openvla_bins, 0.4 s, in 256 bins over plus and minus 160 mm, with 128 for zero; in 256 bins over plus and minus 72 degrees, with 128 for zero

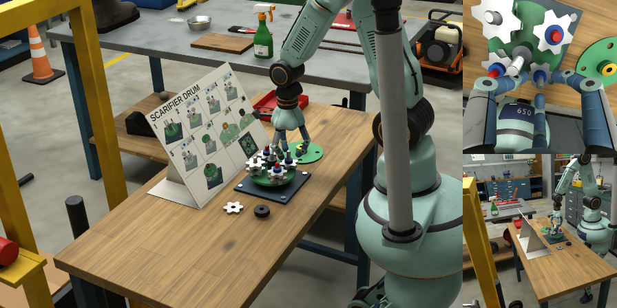R 164 -6 1727, 6 86 50, 72 -39 57, 40, tips 0 -28 146, 24 14 146, -24 14 146. Base. Camera 975, -7 -86 -50

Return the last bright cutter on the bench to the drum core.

110 92 94 128 121 124 79 128 127 128 129 129 129 127 128 128 128 128 128
